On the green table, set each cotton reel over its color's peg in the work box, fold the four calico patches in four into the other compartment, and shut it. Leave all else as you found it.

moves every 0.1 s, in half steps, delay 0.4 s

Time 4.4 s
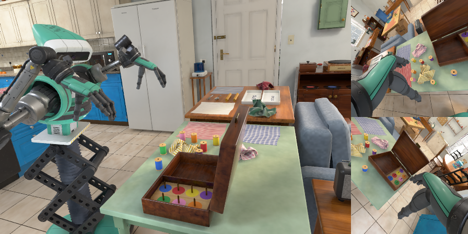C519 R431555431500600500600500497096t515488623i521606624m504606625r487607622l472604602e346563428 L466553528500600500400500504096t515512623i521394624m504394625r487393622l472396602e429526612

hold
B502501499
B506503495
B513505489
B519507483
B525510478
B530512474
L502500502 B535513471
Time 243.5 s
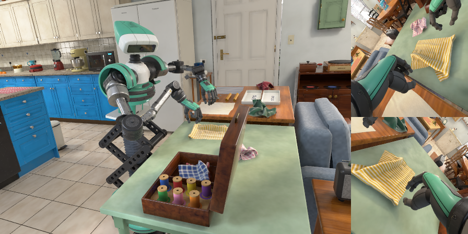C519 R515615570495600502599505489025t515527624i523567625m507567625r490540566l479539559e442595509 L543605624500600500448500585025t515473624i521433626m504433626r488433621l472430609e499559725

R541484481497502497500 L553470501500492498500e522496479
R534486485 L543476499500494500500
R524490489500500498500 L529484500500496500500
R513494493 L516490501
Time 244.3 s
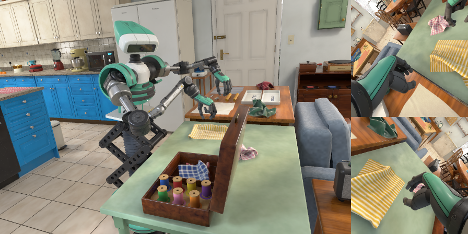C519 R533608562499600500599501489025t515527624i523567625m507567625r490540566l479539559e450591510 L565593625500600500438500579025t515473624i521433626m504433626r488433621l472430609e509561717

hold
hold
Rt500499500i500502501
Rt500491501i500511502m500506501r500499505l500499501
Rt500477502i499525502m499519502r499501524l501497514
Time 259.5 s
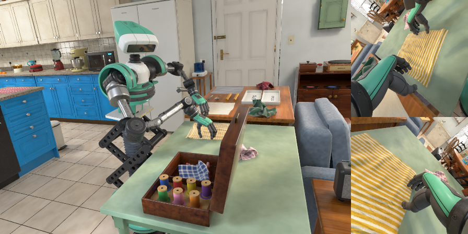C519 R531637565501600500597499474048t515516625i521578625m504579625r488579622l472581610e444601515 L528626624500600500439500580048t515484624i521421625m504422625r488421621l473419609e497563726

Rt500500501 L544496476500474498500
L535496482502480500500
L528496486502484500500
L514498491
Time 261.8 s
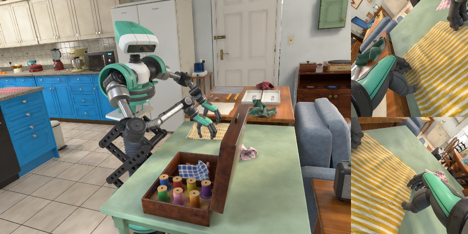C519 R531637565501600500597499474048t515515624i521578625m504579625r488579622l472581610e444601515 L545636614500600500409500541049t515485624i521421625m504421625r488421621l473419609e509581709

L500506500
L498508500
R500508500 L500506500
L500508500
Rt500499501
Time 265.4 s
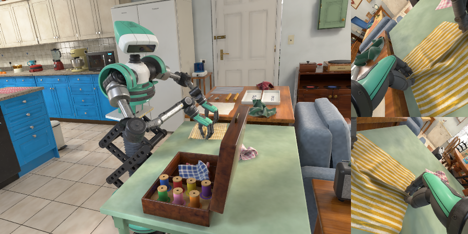C519 R531637565500600501597500474002t515534624i522550625m504553625r488553622l472555610e444601515 L545637614500600500409500541003t515464624i521445625m504447625r488447622l473445609e509581709

R500508498t501514495i498492497m500497498 Lt501490497i499506498m501504498
R500508498 Lt501486495i499509497m501506498
Ri499492497
hold
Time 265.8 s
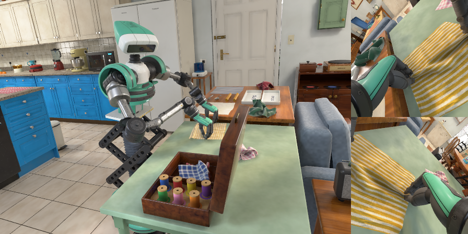C519 R531637566500600501597500474000t515536625i522548625m504548626r488547622l472549609e444601515 L545637613500600500409500541000t515463625i521449626m504451626r487453622l473450609e509581709

hold
R500496498498502502500m501497499 L498498500
R500484500 L498484500
R500468502 L502468498
R500456502 L501454496
R502450500 L503450495
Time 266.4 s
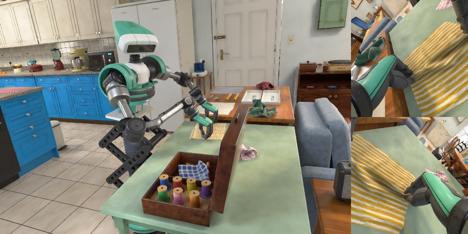C519 R531637566500600501597500474000t515537625i522549625m503548625r488547622l472549609e444601515 L545637613500600500409500541000t515463625i522450626m504451626r488453622l473451609e509581709

R504450499 L507450494500502502500
R505452497 L511452494500504502500
R507454496500502500500 L513452493
R507454496 L511452494500502500500
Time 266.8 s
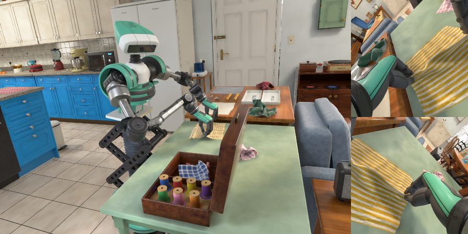C519 R531632565499600500596501473000t515537625i522548625m504548625r488547622l472549609e446600515 L545631613500600500409500541000t515463625i522450626m504451626r488453622l473451609e510580709

R507452496 L511452494500504500500
R509454496e522478497 L513454493
R513454493 L517456492500502500500
R519460492500502500500 L524460489500502500500
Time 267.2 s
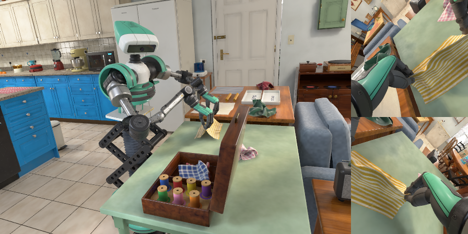C519 R532622565499600500596501473000t515537625i522548625m504548625r488547622l472549609e449598515 L547621612499600500410499543000t515463625i522450626m504451626r488453622l473451609e512577708

R526464488 L530466486500504500500
R534472485 L537474484e518486480
R537480484 L541480483e518490478
R541490483 L543490483500502500500
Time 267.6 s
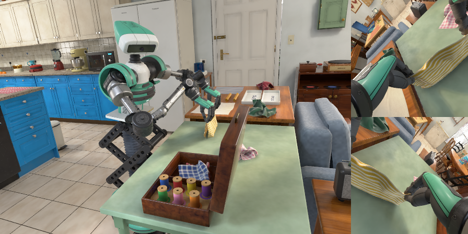C519 R534612564499600500596500472000t515537625i522548625m504548625r488547622l472549609e454594515 L550611611499600500410499544000t515463625i522450626m504451626r488453622l473451609e514575706

R543494483500502500500 L543496483
R543496483 L545498482
R543498483 L545498482
R544498485 L545498482500502498500
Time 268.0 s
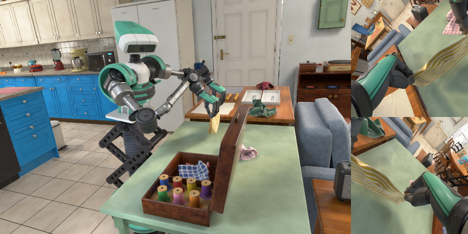C519 R541606561499600500596501471000t515537625i522548625m504548625r488547622l472549609e459590516 L558605607499600501411499546000t515463625i522450626m504451626r488453622l473451609e518573701

R543498483 L545498482
R543498483 L545498482
R543500483 L543500483
R543498483 L543500483498502500500
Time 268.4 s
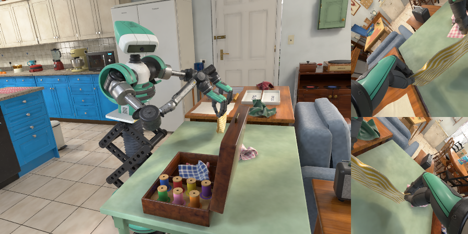C519 R550605557499600500596501470000t515537625i522548625m504548625r488547622l472549609e463588518 L567604604499600501412499547000t515463625i522450626m504451626r488453622l473451609e521573695

R541498483 L545498482
R539498483 L542498485
R536498486 L536498486
R529498490 L528498488
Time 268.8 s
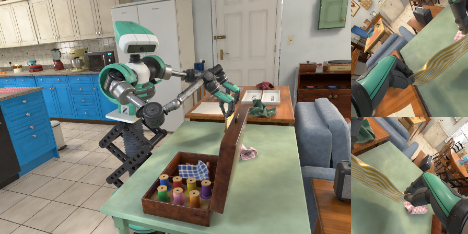C519 R559605554499600500596501470000t515537625i522548625m504548625r488547622l472549609e467586521 L577604600499600501412499548000t515463625i522450626m504451626r488453622l473451609e523574689

R519498492500502498500 L521498492
L509500496
R502500500
hold
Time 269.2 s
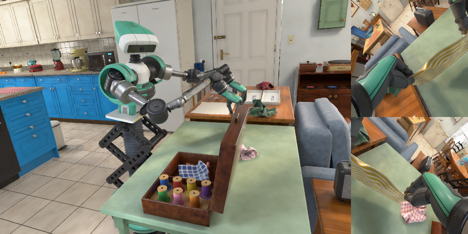C519 R568605550499600500596501470000t515537625i522548625m504548625r488547622l472549609e471583524 L586604596499600500413499549000t515463625i522450626m504451626r488453622l473451609e525573683

hold
hold
hold
hold
